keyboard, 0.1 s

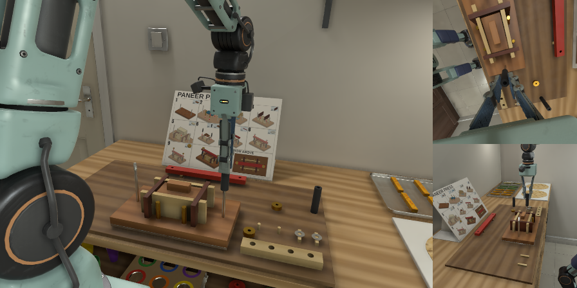R 31 271 602, 0 100 -1, 25 1 97, 19. Base. Camera 466, 1 35 94, 100 -3 0

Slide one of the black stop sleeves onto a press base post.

> f11 x19
